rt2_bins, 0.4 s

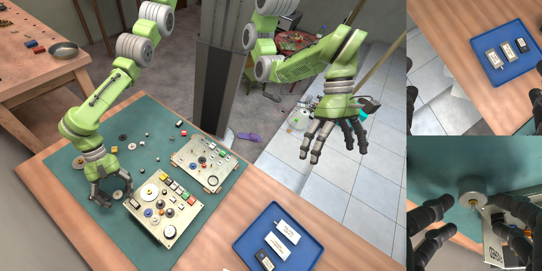R 763 -69 888, 33 43 -84, -79 61 0, 40, tips 18 -28 147, 18 28 147, -18 29 147, -18 -29 147. L 509 469 1121, 53 36 -77, 56 -83 0, 126, tips 18 74 147, 18 -74 147, -18 -74 147, -18 74 147. Base. Camera 886 219 1518, -58 -16 -80, -35 93 8

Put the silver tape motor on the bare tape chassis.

0 128 128 125 128 128 128 173 128 128 128 128 128 128 128 128 128 128 128 128 128 128 128 128 128 128 0 128 128 128 128 128 128 128 128 128 128 128 128 128 128 128
